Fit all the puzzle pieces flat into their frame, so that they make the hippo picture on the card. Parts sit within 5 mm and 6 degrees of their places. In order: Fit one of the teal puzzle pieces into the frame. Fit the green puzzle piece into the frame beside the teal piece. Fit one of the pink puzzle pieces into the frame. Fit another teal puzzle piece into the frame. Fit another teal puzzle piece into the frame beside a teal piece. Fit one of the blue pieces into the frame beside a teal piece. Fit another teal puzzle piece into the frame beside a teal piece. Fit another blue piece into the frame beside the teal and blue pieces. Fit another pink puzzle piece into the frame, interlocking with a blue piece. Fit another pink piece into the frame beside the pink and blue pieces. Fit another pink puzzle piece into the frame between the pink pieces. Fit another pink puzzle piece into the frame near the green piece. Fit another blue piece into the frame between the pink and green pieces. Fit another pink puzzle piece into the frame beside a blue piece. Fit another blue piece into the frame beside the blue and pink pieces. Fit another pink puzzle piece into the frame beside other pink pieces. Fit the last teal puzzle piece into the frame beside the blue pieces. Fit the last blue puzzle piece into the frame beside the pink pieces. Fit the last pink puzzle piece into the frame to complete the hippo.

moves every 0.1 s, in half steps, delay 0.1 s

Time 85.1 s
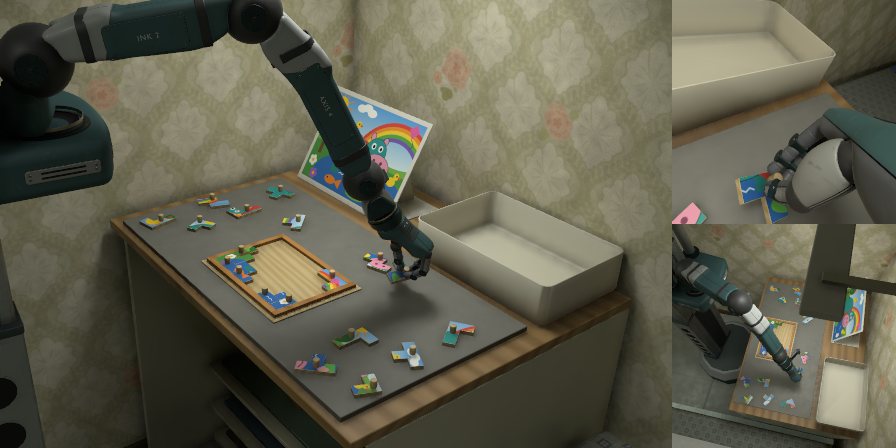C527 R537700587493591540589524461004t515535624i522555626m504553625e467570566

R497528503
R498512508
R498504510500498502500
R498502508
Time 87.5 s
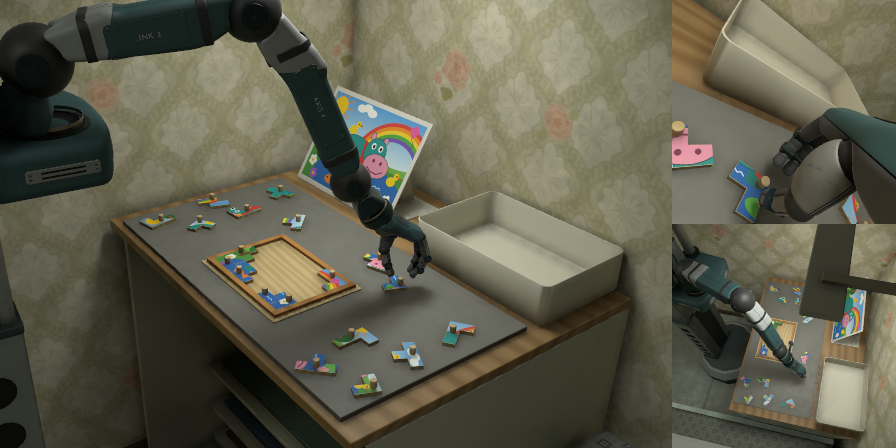C527 R535701589500600501598500521027t515526625i521568625m504568625e466570569

R500500500500500500500
hold
R500500500502502500500t500506500i500495500m500495500
R500504500510514502500
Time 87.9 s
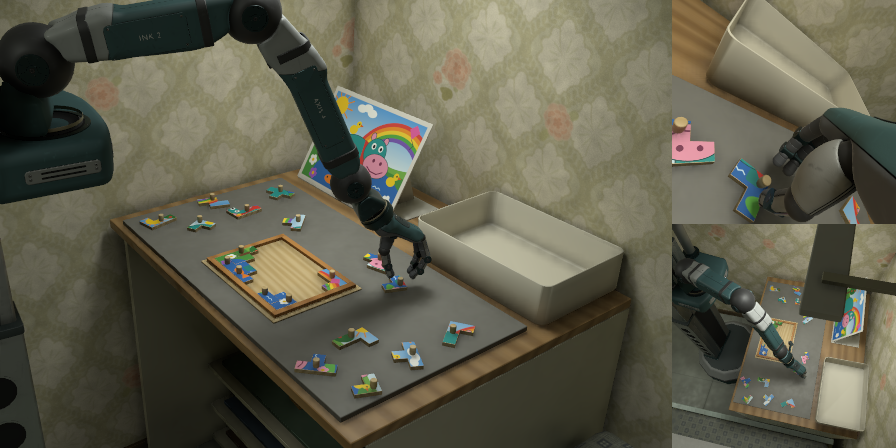C527 R535701589499600501598500521026t515526625i521567625m504567625e466571570

R502510500516524501500t500506500i500495500m500495500
R502516500514518501500t500505500i500495500m500495500
R500518500506508501500t500505500i500495500m500495500
R500516500t500505500i500495500m500495500
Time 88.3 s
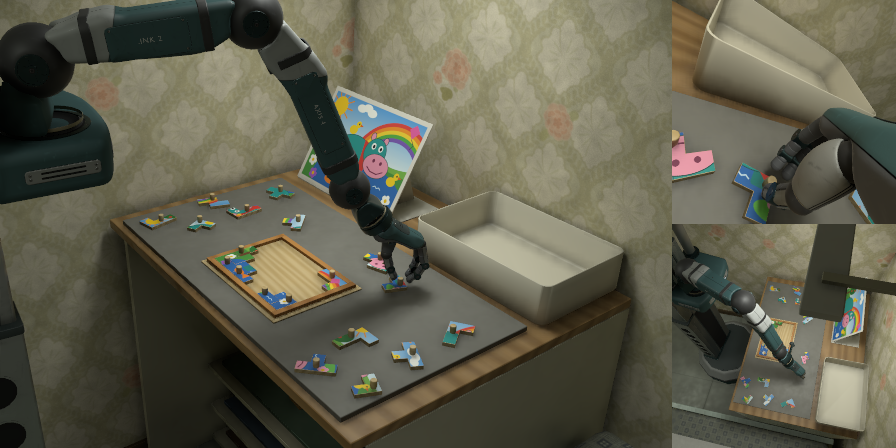C527 R535703590499600510600500509014t515533625i521561625m504561626e467573569

R500510500t500505500i500495500m500494500
R500504500t500505500i500495500m500495500
Rt500500499i500499500m500494500
Rt500503499i500497499m500499499
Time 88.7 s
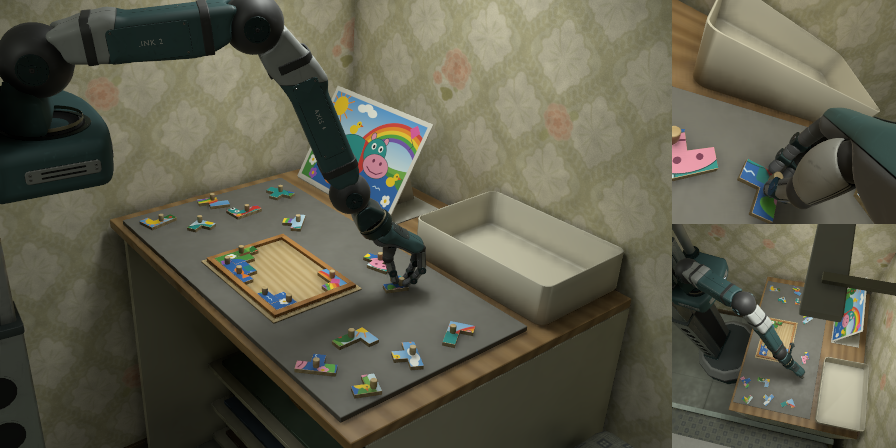C527 R535705590499600510600500509005t515536625i521557626m504555626e467575569

Rt501506498i500496498m500499499
R500500500498498500500
R499494504488482498500
R498488510477466495500
